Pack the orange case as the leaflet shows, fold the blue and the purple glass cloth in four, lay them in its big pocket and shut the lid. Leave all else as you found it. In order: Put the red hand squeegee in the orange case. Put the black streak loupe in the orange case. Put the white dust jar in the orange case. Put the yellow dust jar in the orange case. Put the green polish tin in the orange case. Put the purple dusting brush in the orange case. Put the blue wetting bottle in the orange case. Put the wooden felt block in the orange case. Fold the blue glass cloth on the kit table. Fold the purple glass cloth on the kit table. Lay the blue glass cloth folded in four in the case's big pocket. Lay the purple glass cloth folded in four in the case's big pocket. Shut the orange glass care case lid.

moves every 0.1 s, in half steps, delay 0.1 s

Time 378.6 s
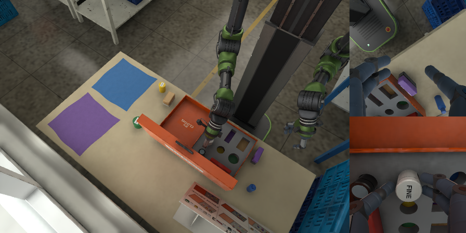C563 R548778359502600501553498585042t500470645i512528646m488529646e570718458 L639754352500600500522500403055t500537646i512465646m488465647e687708437

Ri500501501m500501501
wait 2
R500486502
R500470502t500499500i500501500m500501500
R500450502
R498436504500502500500t500498500i500502500
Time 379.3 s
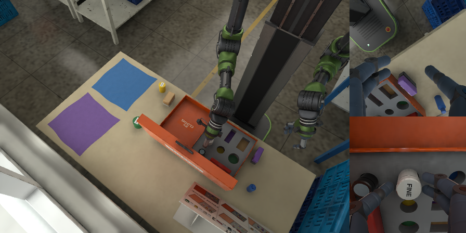C563 R548776359502600501553498585045t500469645i512530647m488531647e570718459 L639754352500600500522500403055t500537646i512465646m488465647e687708437

R492430516502506500500m500501500
R479432532502512500500t500498500m500501500
R459448557502520500500
R441468579500530500500i500501500m500502500
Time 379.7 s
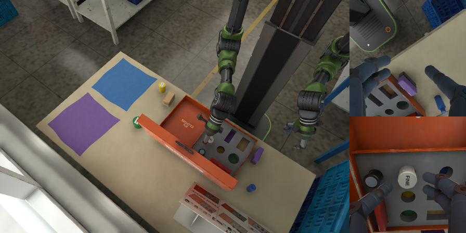C563 R547766360502600501555498583048t500467645i512532647m488532647e570718459 L639754352500600500522500403055t500537646i512465646m488465647e687708437

R428484597500536500500
R424492605500540502500t500499501i500502500
R422494609500542502500
R420496609502542502500t500499500m500501500
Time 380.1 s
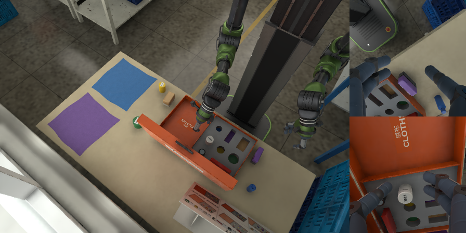C563 R537762374503600501569498573050t500466645i512533647m488533647e571719468 L639754352500600500522500403055t500537646i512465646m488465647e687708437

R420496609502542502500
R420496609502542502500t500499500i500501500m500501500
R420496609502542502500t500499500m500501500
R420496609502542502500t500498500i500502500m500502500
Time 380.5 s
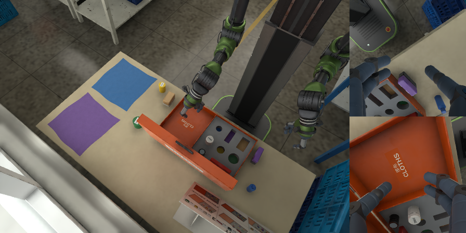C563 R524762391502600500584498555052t500465645i512534647m488534647e576718477 L639754352500600500522500403055t500537646i512465646m488465647e687708437

R420498609502542502500t500499500m500501500
R420496607500542502500t500499500m500502500
R420498609500542502500m500501500
R420496609502540502500t500499500i500501500
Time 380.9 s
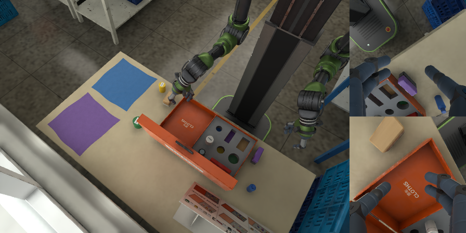C563 R511761408502600500594498534054t500464646i512535647m488535647e581718480 L639754352500600500522500403055t500537646i512465646m488465647e687708437

R420496609502540502500m500501500
R420496607502540504500t500498500i500501500
R422496603502540504500t500499500i500501500m500501500
R426500595502538502500
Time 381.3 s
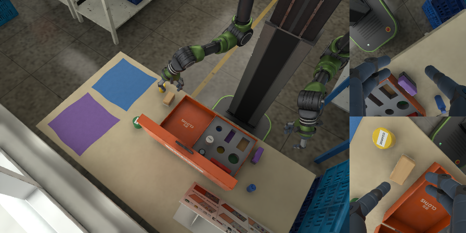C563 R498761425502600500599498512056t500463646i512536647m488536647e584717477 L639754352500600500522500403055t500537646i512465646m488465647e687708437

R441510575502530502500
R459522555502522502500
R477532532
R490534516
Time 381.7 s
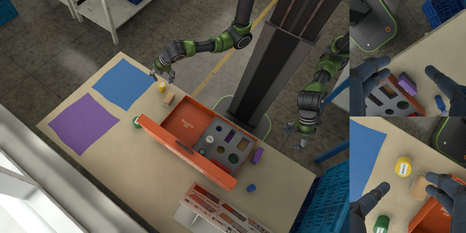C563 R488762439501600500600499494057t500462646i512536647m488536647e583718473 L638754352500600500522500403055t500537646i512465646m488465647e687708437

R496524506
R500514502
hold
hold
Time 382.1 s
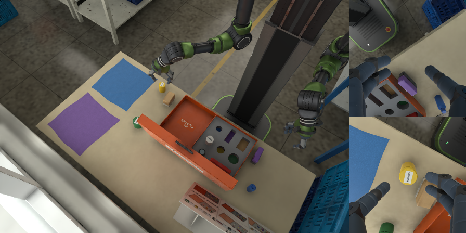C563 R487766441500600500600500491057t500462646i512536647m488536647e583718473 L639754352500600500522500403055t500537646i512465646m488465647e687708437

hold
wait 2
R502510500t500501500i500499500
R502522500m500499500
R502532500t500504499i500497499m500497499
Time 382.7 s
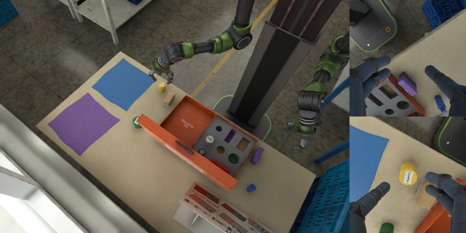C563 R487767440500600500600500491057t500462646i512536647m488536647e583718473 L639754352500600500522500403055t500537646i512465646m488465647e687708437

R500536500t500503500i500497500m500497500
R500538500498500500500t500504500i500497500m500497500
R500540500t500501500
R502536500t500504500i500497500m500497500
